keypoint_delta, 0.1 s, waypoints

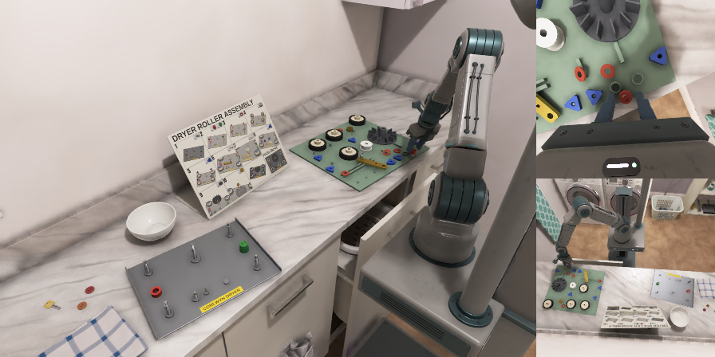R 546 774 1247, -9 96 25, 93 -1 37, 37. Base. Camera 821, -2 59 81, 100 4 0

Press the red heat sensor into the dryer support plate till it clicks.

R500507500500501500500501500 B501500500
